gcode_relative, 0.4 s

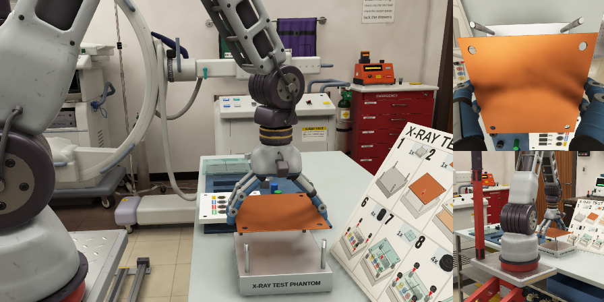R 671 179 95, 1 1 -100, -100 1 -1, 126, tips 18 -86 138, 18 87 137, -18 87 137, -18 -86 138. Base. Camera 551 -470 405, 4 96 -26, 100 -5 -3

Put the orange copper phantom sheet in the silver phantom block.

G91 G1 X0.0 Y-23.9 Z-1.6 A0.0 B-0.2 C0.0 S126.1
